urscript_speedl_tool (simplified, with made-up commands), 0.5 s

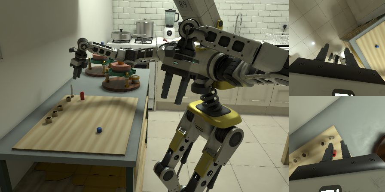R -399 437 1404, -29 95 13, 39 -1 92, 25. L 89 281 699, -24 95 -19, -63 0 77, 50. Base. Camera 575, 1 37 93, 100 -2 0

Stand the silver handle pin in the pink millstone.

right: speedl(in_tool([0.002, -0.041, 0.038, 0.05, 0.03, -0.13]), a=5)
right: rq_move(198)
left: speedl(in_tool([0.000, 0.000, 0.000, 0.00, 0.00, 0.00]), a=5)
left: rq_move(139)
set_base([0.000, 0.000, 0.000])
